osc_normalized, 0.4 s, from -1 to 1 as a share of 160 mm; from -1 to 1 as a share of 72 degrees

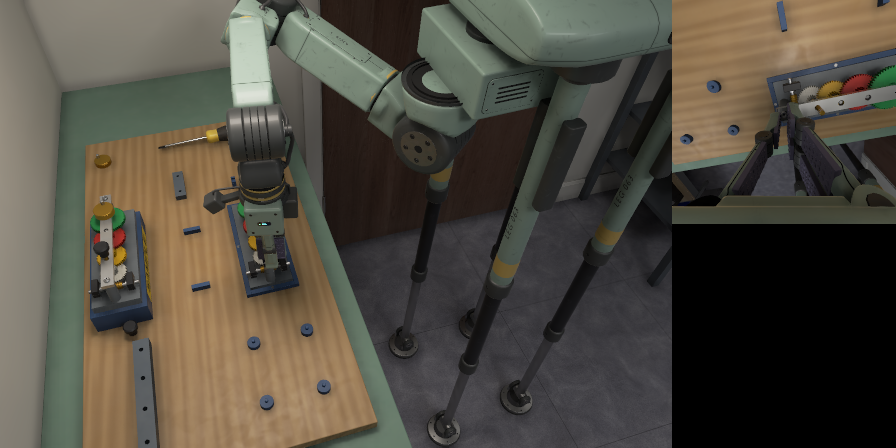R 546 97 95, 0 0 -100, -26 -96 0, 8. Base. Camera 634 658 791, -22 -63 -74, -95 33 1

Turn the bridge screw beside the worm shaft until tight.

[0.025, 0.021, 0.001, 0.002, -0.001, -0.700, 0.91, 0.000, 0.000, 0.000]
